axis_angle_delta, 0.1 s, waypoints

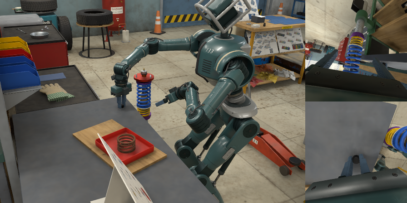R 556 -44 833, 1 -1 -100, -80 -60 0, 20. L 319 -42 843, 50 -63 -59, 78 63 -1, 105. Base. Camera 680 1502 1602, -17 -88 -43, -98 18 2

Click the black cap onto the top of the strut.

right position: 0.0 0.0 0.7; gripper: 1.1
left rotation: 0.62 -0.75 -0.24 0.4
base: 0.0 0.0 0.0
